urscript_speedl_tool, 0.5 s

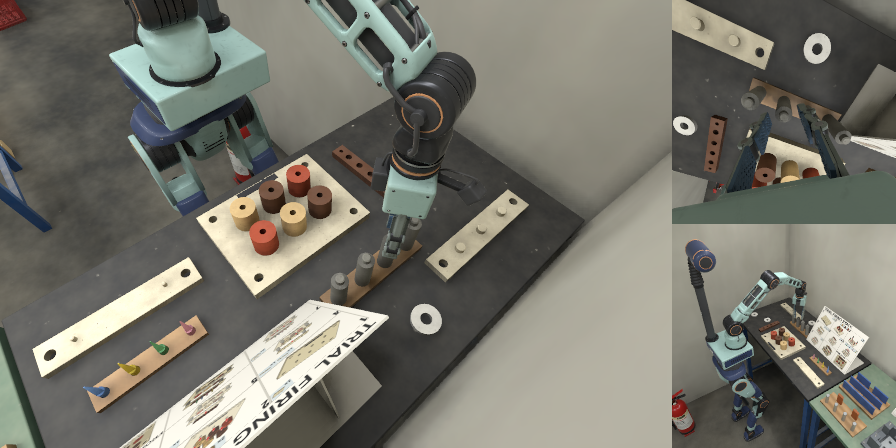R 112 510 310, 1 100 0, -21 0 -98, 48. Base. Camera 628, 2 84 54, 100 -3 0

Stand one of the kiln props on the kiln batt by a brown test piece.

speedl(in_tool([0.000, 0.000, 0.046, 0.00, 0.00, 0.00]), a=5)
rq_move(166)
set_base([0.000, 0.000, 0.000])
